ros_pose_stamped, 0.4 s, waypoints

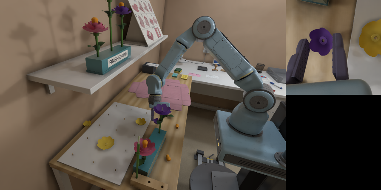R 510 145 47, -17 55 -82, 96 29 -1, 35. Base. Camera 391 753 535, 25 -83 -50, -95 -32 6
pose: {position: {x: 0.5102, y: 0.1449, z: 0.0473}, orientation: {x: -0.571, y: -0.764, z: -0.177, w: 0.243}}
gripper: {position: 0.0354}
base: {forward: 0.0000, left: 0.0000, turn_left: 0.000}

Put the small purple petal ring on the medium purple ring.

pose: {position: {x: 0.5034, y: 0.1259, z: 0.1428}, orientation: {x: -0.644, y: -0.696, z: -0.213, w: 0.235}}
gripper: {position: 0.0352}
